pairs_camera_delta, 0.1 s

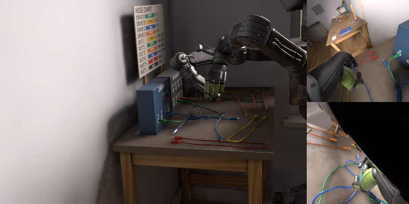R 241 3 1619, 18 90 41, 82 9 -57, 13, tips 17 27 106, 18 67 108, 7 43 74, -10 40 66, -22 39 60. L 208 -14 1424, -16 93 32, 30 -27 91, 9, tips 18 -30 107, 18 -64 108, 7 -43 74, -10 -40 66, -21 -39 59. Base. Camera 504, -7 -96 -26

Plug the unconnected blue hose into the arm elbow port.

R: position x=+1 y=+3 z=+1 rotation rx=+0.1 ry=+0.6 rz=+0.3 grip=-1 thumb thumb_x=+0 thumb_y=+2 thumb_z=+0 index index_x=+0 index_y=-2 index_z=+0 middle middle_x=+0 middle_y=+0 middle_z=+0 ring ring_x=+0 ring_y=+0 ring_z=+0 little little_x=+0 little_y=+0 little_z=+0 | L: position x=+0 y=+0 z=+0 grip=+1 thumb thumb_x=-1 thumb_y=+1 thumb_z=-1 index index_x=+0 index_y=+0 index_z=+0 middle middle_x=+0 middle_y=-1 middle_z=-1 ring ring_x=+0 ring_y=+0 ring_z=+0 little little_x=+1 little_y=+0 little_z=+0 | base forward=+0 left=+0 turn_left=+0.0
